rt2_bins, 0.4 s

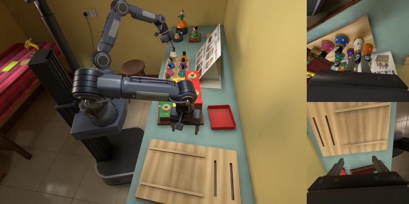R 469 -408 1022, 0 1 -100, -93 36 0, 86. L 568 398 944, 34 -34 -88, 70 71 0, 18. Base. Camera 362 -833 1670, -1 69 -72, 99 -11 -12

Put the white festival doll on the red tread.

0 128 128 128 128 128 128 55 143 71 173 128 128 124 220 128 128 128
